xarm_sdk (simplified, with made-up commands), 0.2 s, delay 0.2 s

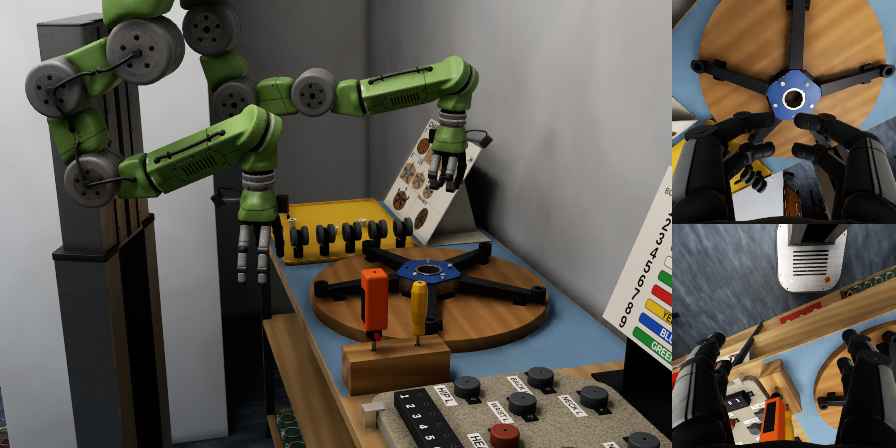R 266 -181 219, 0 0 -100, 0 100 0, 126, tips 18 -74 147, 18 74 147, -18 74 147, -18 -74 147. L 593 222 257, -6 -1 -100, -24 -97 2, 18, tips 18 17 130, 18 -17 131, -18 -17 131, -18 17 130. Base. Camera 629 -1594 782, -15 94 -32, 99 15 -1
right.set_servo_cartesian([266.5, -180.9, 219.5, -180.0, -0.1, 180.0])
right.set_gripper_position(850)
right.move_thumb(18.4, -73.8, 146.7)
right.move_index(18.4, 73.7, 146.7)
right.move_middle(-18.4, 73.7, 146.7)
right.move_ring(-18.4, -73.7, 146.7)
left.set_servo_cartesian([593.0, 221.8, 257.0, 178.9, 3.1, -14.1])
left.set_gripper_position(121)
left.move_thumb(18.5, 17.0, 130.3)
left.move_index(18.4, -17.0, 130.7)
left.move_middle(-18.4, -17.1, 130.8)
left.move_ring(-18.4, 16.6, 130.1)
base.move(0.0, 0.0, 0.0)

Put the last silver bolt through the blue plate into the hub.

right.set_servo_cartesian([266.5, -181.2, 219.8, -180.0, -0.1, 180.0])
left.set_servo_cartesian([561.1, 279.2, 257.2, 178.6, 3.6, -12.4])
left.set_gripper_position(122)
left.move_thumb(18.5, 16.9, 130.3)
left.move_index(18.4, -16.7, 131.2)
left.move_middle(-18.4, -17.2, 130.9)
left.move_ring(-18.4, 16.4, 130.0)
base.move(0.1, -0.1, 0.0)
